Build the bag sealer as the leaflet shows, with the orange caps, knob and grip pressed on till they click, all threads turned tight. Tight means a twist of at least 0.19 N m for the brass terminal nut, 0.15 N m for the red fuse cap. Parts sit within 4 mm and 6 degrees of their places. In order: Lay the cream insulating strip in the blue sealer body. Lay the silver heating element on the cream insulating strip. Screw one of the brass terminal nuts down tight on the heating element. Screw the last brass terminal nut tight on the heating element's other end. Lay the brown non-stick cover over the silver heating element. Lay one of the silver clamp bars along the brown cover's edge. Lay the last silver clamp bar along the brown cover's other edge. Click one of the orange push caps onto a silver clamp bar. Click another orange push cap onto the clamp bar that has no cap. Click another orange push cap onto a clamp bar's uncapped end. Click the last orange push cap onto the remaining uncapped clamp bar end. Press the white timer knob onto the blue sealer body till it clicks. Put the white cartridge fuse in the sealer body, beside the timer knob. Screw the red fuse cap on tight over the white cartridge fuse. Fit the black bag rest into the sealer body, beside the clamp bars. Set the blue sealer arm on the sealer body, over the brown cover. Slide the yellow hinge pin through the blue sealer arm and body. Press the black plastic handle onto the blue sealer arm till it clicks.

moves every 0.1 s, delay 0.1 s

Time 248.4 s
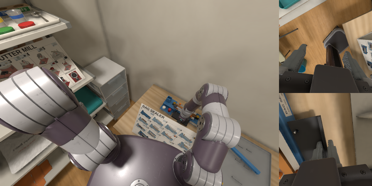C553 R586712334500600501438500422012e578589313 L413633310500600500596500527094e458537273

R501498499
R508489495
R518481489500501500525
R534485480500503500500
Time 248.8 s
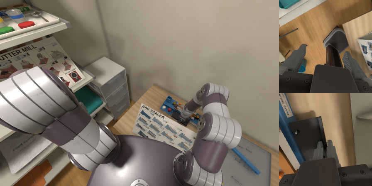C553 R588709333500600501438501422012e581585310 L413633310500600500596500527094e458537273

R549492473500504500500
R556497468499505500500
R557500468499506499500
R557502468500507499500
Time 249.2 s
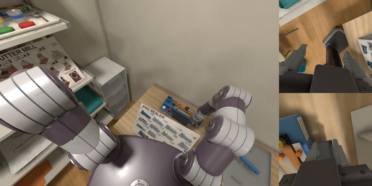C553 R609706321499600501433500426037e597584300 L413633310500600500596500527094e457537273

R557502468500508499500
R556502467499508499500
R557502467499509499500
R557502468499508499500
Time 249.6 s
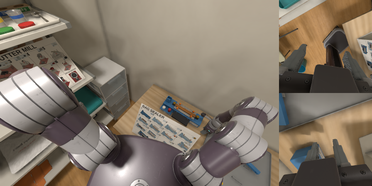C553 R634707308499600501424500435037e612588288 L413633310500600500596500527094e457537273

R556502468499508499500
R556502468499507499500
R557503468499506499500
R555505469499505498500
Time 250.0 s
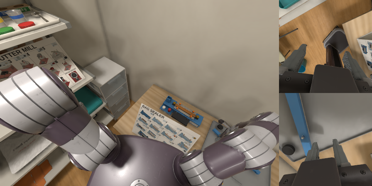C553 R659708294499600501418499443037e622597276 L413633310500600500596500527094e457537273

R550506471500505498500
R537509478500503499500
R524510486500502499500
R512506494
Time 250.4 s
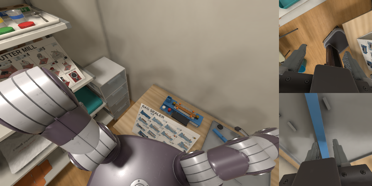C553 R677712283499600501415499448037e628610269 L413633310500600500596500527094e457537273

hold
hold
hold
hold
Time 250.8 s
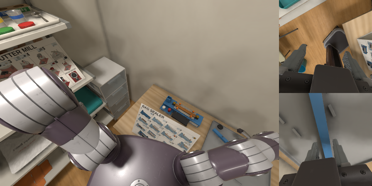C553 R680713282500600501414500449037e628611269 L413633310500600500596500527094e457537273

hold
hold
R499499501
hold
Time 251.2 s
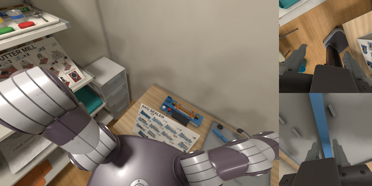C553 R680713283500600500414500449037e628611269 L413633310500600500596500527094e457537273

hold
hold
R499508500
R498517499
R498517499
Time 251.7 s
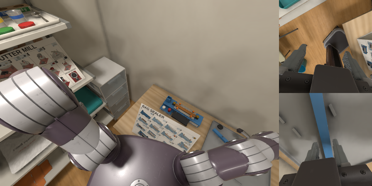C553 R679716283500600500414500449037e628615269 L413633310500600500596500527094e457537273

R499511500
hold
R499500500499500500463
hold
